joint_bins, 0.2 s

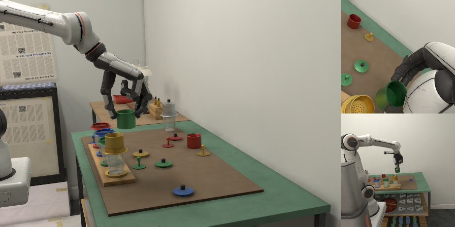R joints 37 -11 114 14 58 -69, 511 -205 1015, 0 -2 -100, 100 5 0, 50, tips 22 29 177, 34 100 178, 9 101 178, -15 61 79, -31 59 72. Torso joints 379. Base. Camera 307 -1441 1270, 26 94 -21, 96 -28 -3

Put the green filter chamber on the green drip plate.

120 118 137 132 141 104 66 128 128 128 128 128 128 128 128 128 128 128 128 128 128 128 128 128 128 128
